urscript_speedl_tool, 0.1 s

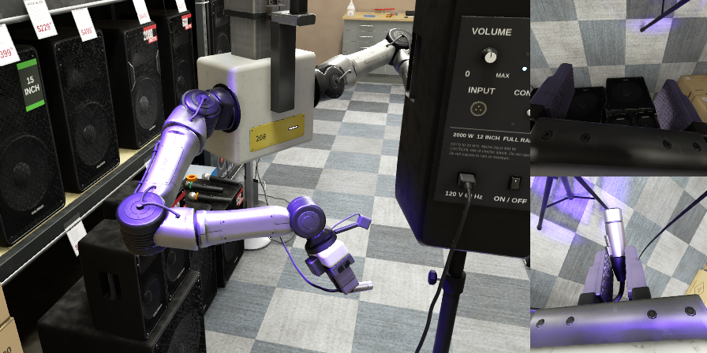R 168 654 871, 51 85 -15, 34 -35 -87, 18. L 480 657 1486, 2 100 -6, -44 -5 -90, 94. Base. Camera 1806, 0 42 91, 100 0 0

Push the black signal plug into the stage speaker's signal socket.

speedl(in_tool([0.000, 0.000, 0.000, 0.00, 0.00, 0.00]), a=5) # right
rq_move(255) # right
speedl(in_tool([0.000, 0.000, 0.000, 0.00, 0.00, 0.00]), a=5) # left
rq_move(0) # left
set_base([0.036, -0.059, 0.25])
